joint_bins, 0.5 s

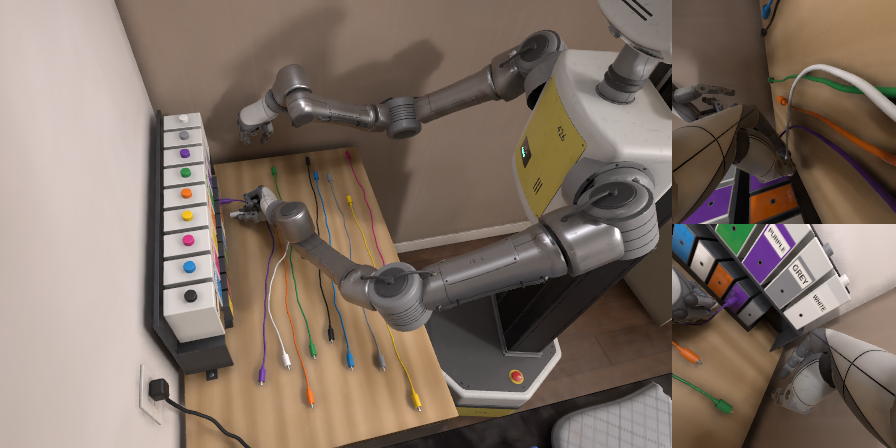R joints 44 18 -16 83 12 -83 5, 787 -245 116, 7 -25 -97, 97 26 0, 9, tips 16 33 134, 17 68 135, 7 48 80, -11 43 71. L joints 59 23 -82 62 -11 -9 18, 806 -54 25, 84 -3 -54, 4 100 0, 0, tips 16 -39 135, 17 -61 137, 7 -47 70, -11 -45 62. Torso joints 645. Base. Camera 568 691 966, -2 -61 -79, -100 -3 4

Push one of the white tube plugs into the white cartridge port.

128 128 128 128 128 128 128 21 128 128 128 128 128 128 128 128 128 128 128 128 147 139 109 150 144 111 138 0 128 127 128 128 129 128 128 127 126 128 126 127 128 128 128 128
